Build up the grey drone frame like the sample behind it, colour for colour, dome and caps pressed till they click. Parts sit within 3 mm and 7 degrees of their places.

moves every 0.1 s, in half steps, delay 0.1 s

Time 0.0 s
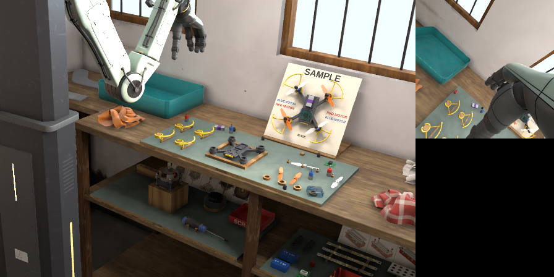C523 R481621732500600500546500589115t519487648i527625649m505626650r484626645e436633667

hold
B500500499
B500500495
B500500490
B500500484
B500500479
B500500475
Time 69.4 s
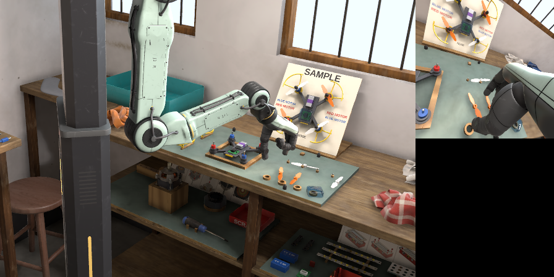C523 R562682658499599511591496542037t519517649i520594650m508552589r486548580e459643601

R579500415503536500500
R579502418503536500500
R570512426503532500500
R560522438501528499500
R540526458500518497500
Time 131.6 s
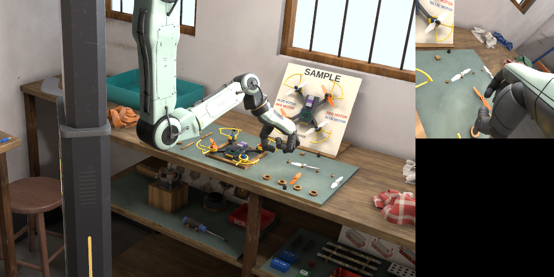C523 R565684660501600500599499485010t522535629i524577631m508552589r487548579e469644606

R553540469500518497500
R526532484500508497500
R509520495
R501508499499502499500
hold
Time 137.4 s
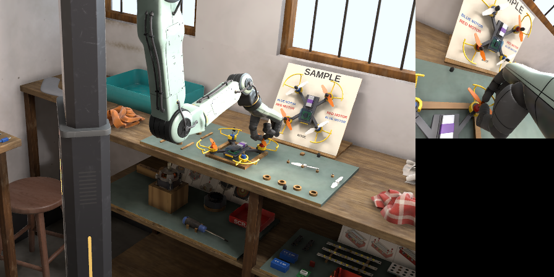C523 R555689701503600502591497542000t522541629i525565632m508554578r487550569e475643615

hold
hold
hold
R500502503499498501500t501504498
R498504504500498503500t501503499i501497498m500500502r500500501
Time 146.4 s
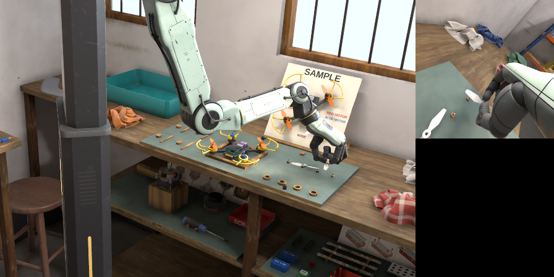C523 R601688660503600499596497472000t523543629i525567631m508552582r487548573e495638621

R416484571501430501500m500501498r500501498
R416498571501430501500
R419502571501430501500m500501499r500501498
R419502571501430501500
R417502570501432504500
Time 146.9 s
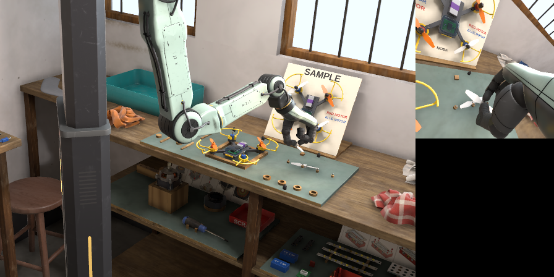C523 R578683679504600500593497537000t523543629i525567631m508553578r487550570e481642614

R416500571501430504500
R416502571503430503500
R417502572503430503500
R417502572501430501500
R417502572501430501500
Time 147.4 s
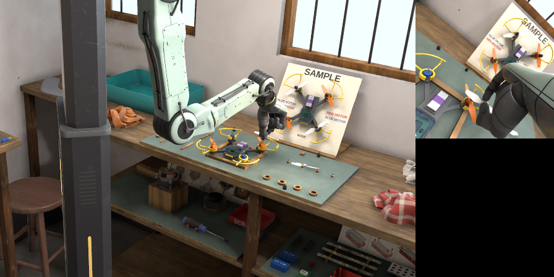C523 R555683699502600501551498586000t523543629i525567631m508553578r487550569e478642614

R417502570501430504500
R422504566501436504500
R432510559501444504500
R450516543500458503500
R472516526501476501500
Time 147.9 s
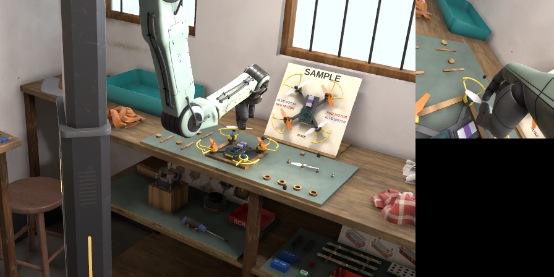C523 R533685717501600502491498600000t523543629i525567631m508553578r487550569e484640623

R488514511503490503500
R496508501
hold
hold
hold
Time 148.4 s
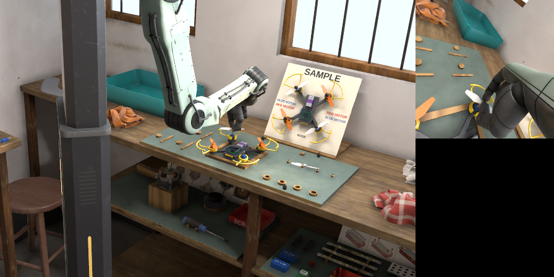C523 R529687720499600502480497598000t523543629i525567631m508553578r487550569e485640625

hold
hold
R500500500
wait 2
R499502501499496499500
R499506501497494494500
R499508499496494493500
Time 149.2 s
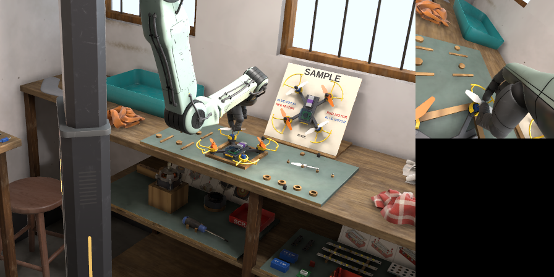C523 R529688720500600502478498598000t523543629i525567631m508553578r487550569e485640626

R499510499
R500508500
R500508500
R500510500
R500510500
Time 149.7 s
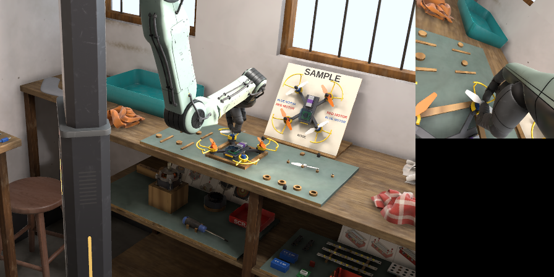C523 R529691720503600500476500597000t523543629i525567631m508553578r487550569e485640626

R500510500
R500510500
R500508500
hold
hold
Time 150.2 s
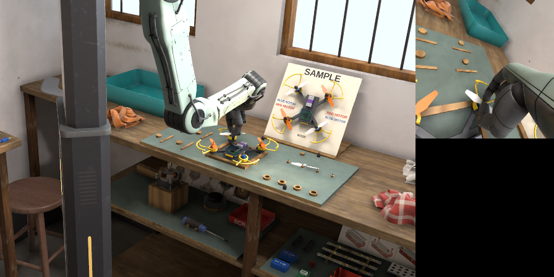C523 R529693720503600501476500597000t522542629i525567631m508553578r487550569e485640626

Rt500502499i500498499
Rt500500501i500499500
R499502499t500499500i500501500
Rt500499500
Rt500498500i500502500
R501498499t500498500i500502500
R509486495t500495500i499506500m500500501r500500501
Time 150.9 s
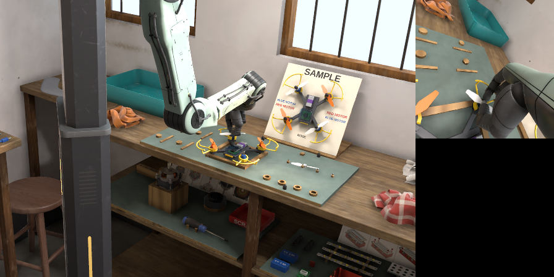C523 R529693720503600500476500597001t522541629i525568631m508553578r487550569e484640626

R519474488500502500500t500494500i499508500m500499506r500499505
R542472475501504501500t500496500m500499508r500499506
R567474461501506501500i499504500m500499508r500499507
R585486450500508500500m500500506r500499506
R593496445499508501500
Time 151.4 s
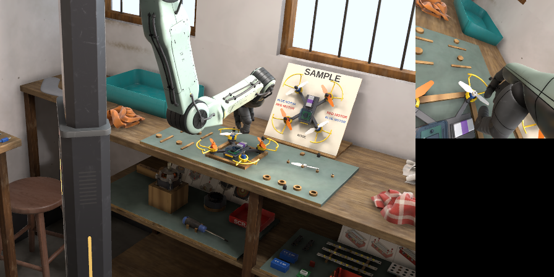C523 R538687715502600501479499598010t522535629i524577631m508552586r487549575e488639625

R598500441500508503500
R598500441501508501500r500500501
R598498441500510500500
R596498440499510501500r500500501
R595500441499508501500
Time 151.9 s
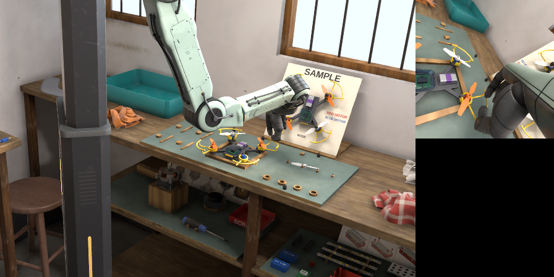C523 R565686699501600502487498599011t522535629i523577631m508552589r487549579e500636624

R595502444499508499500
R588512448499508499500
R573524455500506500500
R547528471500504500500
R523526484
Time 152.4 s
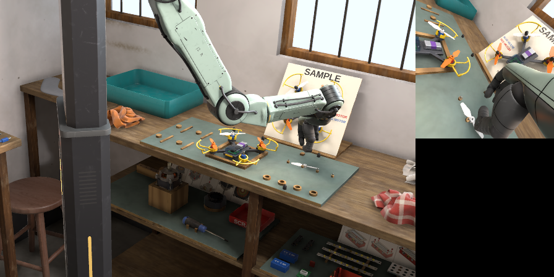C523 R591690683499600503495497600011t522535629i523577631m508552589r487549580e518628622

R506516495
R500504500
hold
hold
hold
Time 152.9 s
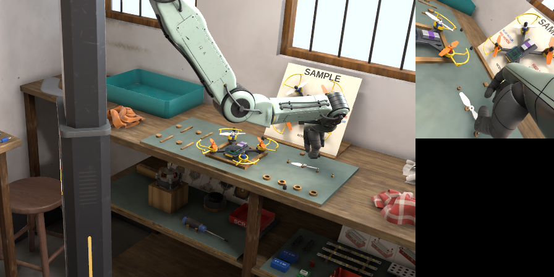C523 R592693682500600502495498600011t522535629i523577631m508552589r487549580e519627622

R494518500i500499499
R489534497t500503499i500497499m500500499r500500498
R489540497t500501500i500498500m499500501r499500500
R494536497t500501500i500499500r499500500
R497526500t500503499i500497499m500500498r500500498
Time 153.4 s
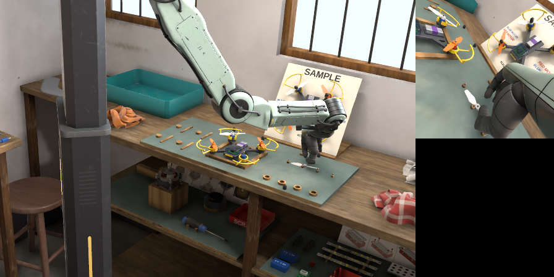C523 R591699681500600502495498600008t522537629i524575630m508552588r487549579e518628622

R500514500t500499500i500499500m500500501r501500500
Rt500500501i500501500m500500501
Rt500499501i500502501r500500502
hold
hold
Rt500502500i500498500
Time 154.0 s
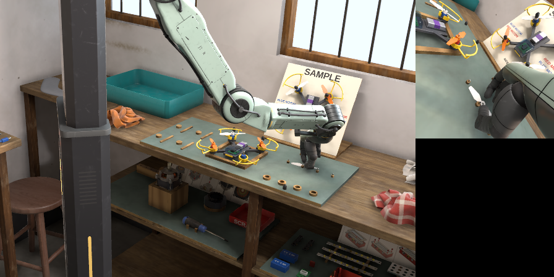C523 R591703681500600502495498600007t522537629i524576631m508552590r486549580e518628622

Rt500505500i500495500
Ri500495500
Ri501495500
Rt500502500i501495500
Rt500502500i501495500
Rt500503500i500495500
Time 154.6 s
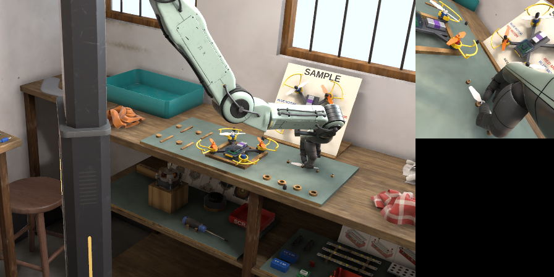C523 R591703681500600502495498600000t522542629i525569631m508552590r486549580e518628622

Rt500504500i500495500
Rt500501499i500498499
Rt501503497i501496497m500500497r500500497
R500498500m500499496r500500496
R500482500t501506497i501495497
R496460498m500500496r500500497
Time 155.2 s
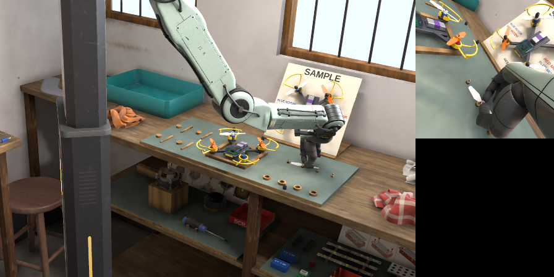C523 R591703681500600502495498600000t522542629i525566631m508552587r486549577e518628622

R480438499501496499500t500506498m500500496r500500497
R459426499500488500500m500500496r500500497
R428434495499478501500m500500496r500501497
R405450494499470501500i501495498r500501497
R390476495499464501500m500501497r500501497
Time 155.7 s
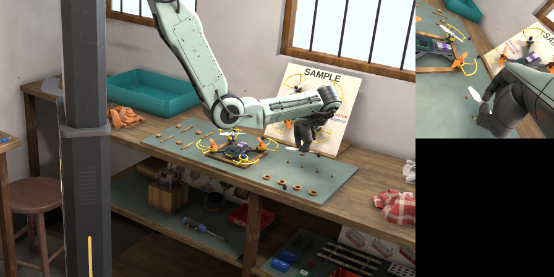C523 R579685680501600502483498599000t522542630i525566631m508552581r486549572e506634619

R384494494500462503500
R381500494500462503500m500501498r500501498
R384502494498464504500
R394510493498468504500
R413516493499472501500
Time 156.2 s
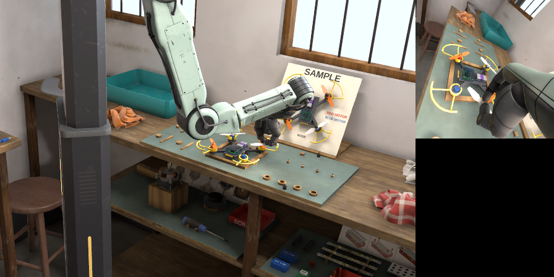C523 R550683679500600502454498589000t522543630i525566632m508553578r486551569e492640616

R445518496500482503500
R473518500500492503500
R490512501500496503500
hold
R500500500
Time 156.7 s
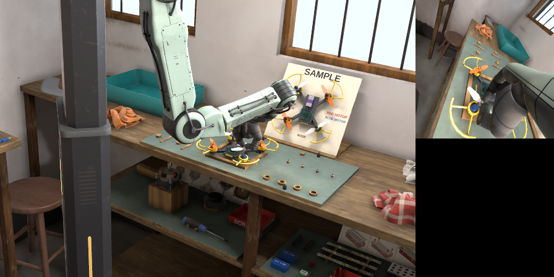C523 R536687678499600501441498581000t522543630i525566632m508553578r486551569e484642614

hold
R500500500
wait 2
R500500500500504500500
R500500500499510499500
R499500499497516497500
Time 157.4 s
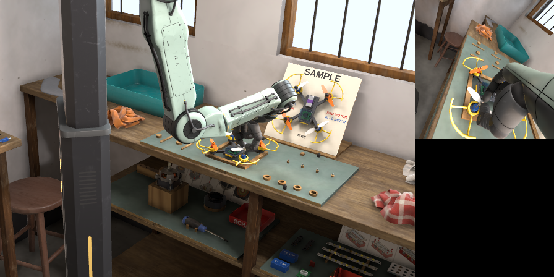C523 R536687678499600501443498582000t522543630i525566632m508553578r486551569e484642613

R499500499499518499500
R499502499499512499500
R500506500
R500510500
R500510500
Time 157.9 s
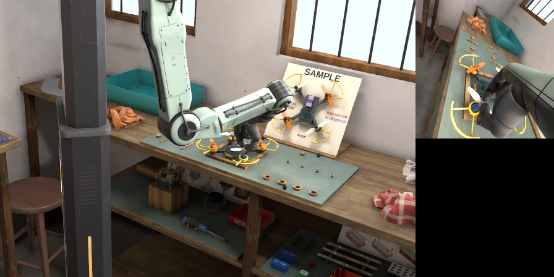C523 R536688677500600500452500588000t522543630i525566632m508553578r486551569e481642612

R500508500
R500508500
R500510500
R500510500
R500510500
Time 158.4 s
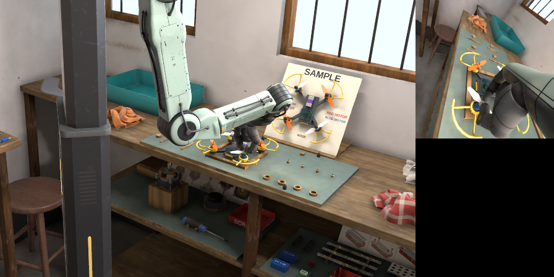C523 R536691677500600500452500588000t522543630i525566632m508553578r486551569e481642612

R500510500
R500508500
hold
hold
Rt501503499i500498499
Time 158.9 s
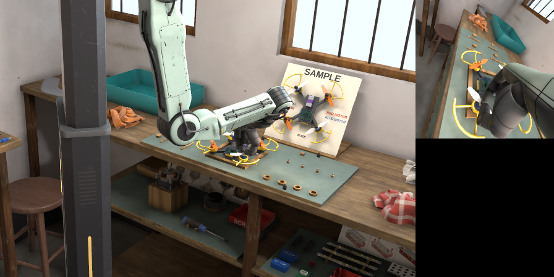C523 R536692677500600500452500588000t522543629i525566631m508553578r486551569e481642612

R500502500t500500499i500499500
Rt500499500i500501500
hold
R500500500t500498500i500502500
R500498500i500502500
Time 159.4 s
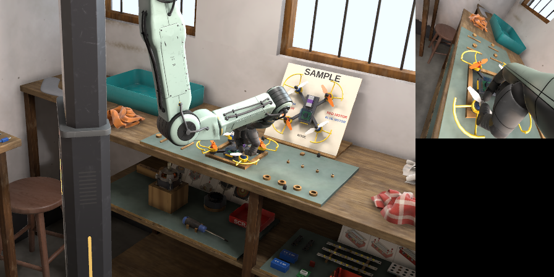C523 R536693677500600500452500588000t522542629i525567631m508553578r486551569e481642612

R500488500t500494500i499505500m500500501r500500501
R500478500t501492500i499509499m500499506r500499505
R500472500t501494500m500500507r500498507
R500474500t500498500m500500507r500498508
R500484500t500501500m500500506
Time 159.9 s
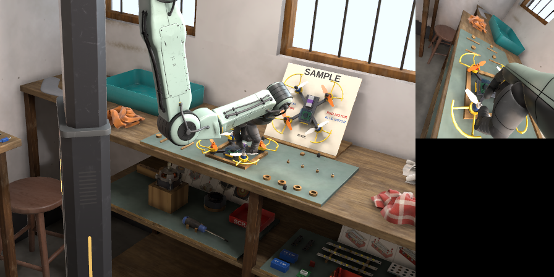C523 R536688677501600500452500588010t522534629i524576631m508552583r486549573e481642612

Rr500500504
Rm500500503
hold
R499496501500502500500
R500482508
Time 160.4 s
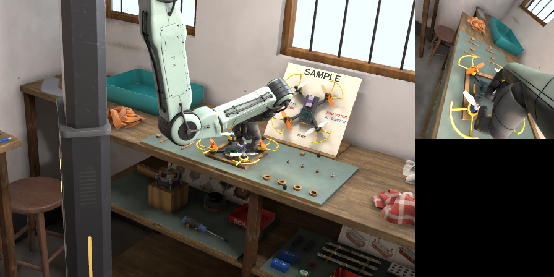C523 R536686677500600500452500588010t522535629i524577630m508552589r486549580e481642612

R500466521500504500500
R500452551501510501500
R500448578501518501500
R501464596501522501500
R500484608503524500500
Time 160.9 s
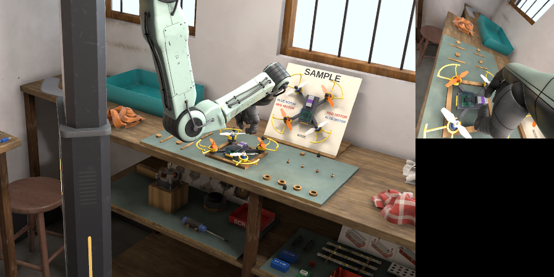C523 R536675691500600500462500592010t522535629i524577630m508552589r486549580e484641616

R500496610503524500500
R500500610503524500500
R500500610503524500500
R499500612504524499500
R499500612504526499500
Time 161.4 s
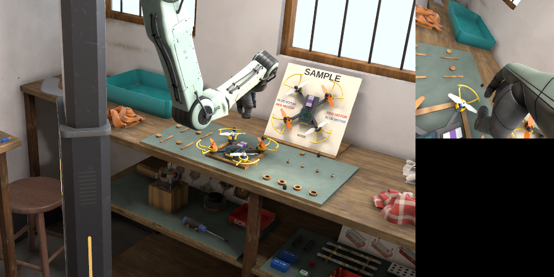C523 R536674722499600500483499599010t522535629i524577630m508552589r486549580e490638629

R500502610504526499500
R502502606506524497500
R501500596506522497500
R499498574504516499500
R500498548503510497500
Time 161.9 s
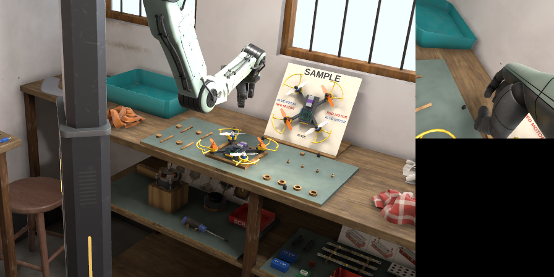C523 R536674751499600503505497600010t522535629i524577630m508552589r486549580e494631645

R502500523503506497500
R500502506
hold
hold
R501502499500500500500
